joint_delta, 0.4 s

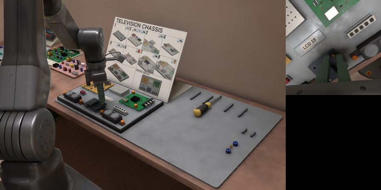R joints -36 40 99 0 41 69, 449 207 766, 0 0 -100, -54 -84 0, 12. Torso joints 351. Base. Camera -167 -620 1355, 61 61 -50, 68 -73 -7

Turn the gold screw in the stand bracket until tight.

R499500501498499005500 B500500500
